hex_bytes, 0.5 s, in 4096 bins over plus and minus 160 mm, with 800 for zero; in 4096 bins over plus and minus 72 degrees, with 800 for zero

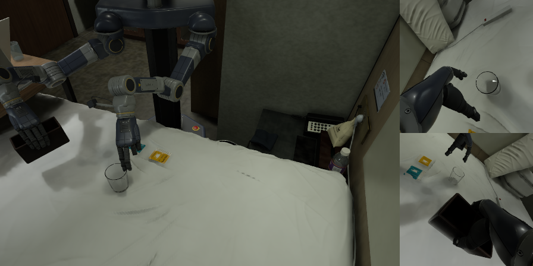R -575 687 712, 0 100 0, 73 0 -68, 71, tips 21 5 124, 20 92 125, 4 90 126, -13 89 122, -28 95 107. L -242 693 631, 1 100 1, -15 0 99, 96, tips 15 9 124, 24 -103 125, 6 -103 125, -10 -40 66, -21 -39 60. Base. Camera 1481, 1 68 73, 100 -1 0

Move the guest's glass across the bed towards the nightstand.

8008008008008008006938008008008008008008008008008008008008008008008777E57FE7FC803817000800800800800800800800800800800800800800800800800800800
